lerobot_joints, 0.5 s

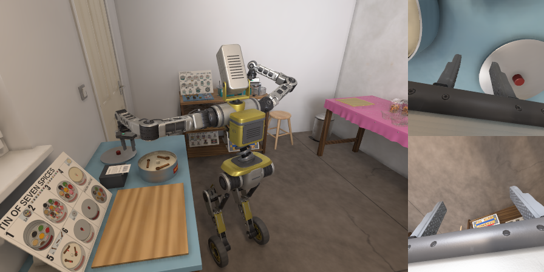R joints 141 72 -108 111 -64 113 -107, 330 -339 1077, 0 0 -100, 53 85 0, 110. L joints 71 105 -71 92 -85 91 125, 272 594 905, 0 -1 -100, 68 74 -1, 50. Torso joints 329. Base. Camera -931 694 1508, 81 -40 -43, -46 -89 -4
{"right_j1.pos": 141.2, "right_j2.pos": 72.1, "right_j3.pos": -107.8, "right_j4.pos": 110.9, "right_j5.pos": -63.8, "right_j6.pos": 113.3, "right_j7.pos": -106.6, "right_grip.pos": 100, "left_j1.pos": 70.8, "left_j2.pos": 105.2, "left_j3.pos": -70.6, "left_j4.pos": 92.0, "left_j5.pos": -84.6, "left_j6.pos": 90.9, "left_j7.pos": 125.2, "left_grip.pos": 45, "t1.pos": 328.7, "forward.pos": 0.0, "left.pos": 0.0, "turn_left.pos": 0.0}

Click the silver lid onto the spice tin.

{"right_j1.pos": 141.2, "right_j2.pos": 72.1, "right_j3.pos": -107.8, "right_j4.pos": 110.9, "right_j5.pos": -63.8, "right_j6.pos": 113.4, "right_j7.pos": -106.6, "right_grip.pos": 100, "left_j1.pos": 72.9, "left_j2.pos": 79.5, "left_j3.pos": -63.0, "left_j4.pos": 58.2, "left_j5.pos": -98.0, "left_j6.pos": 97.0, "left_j7.pos": 98.6, "left_grip.pos": 45, "t1.pos": 328.7, "forward.pos": -0.2, "left.pos": 0.0, "turn_left.pos": 0.0}
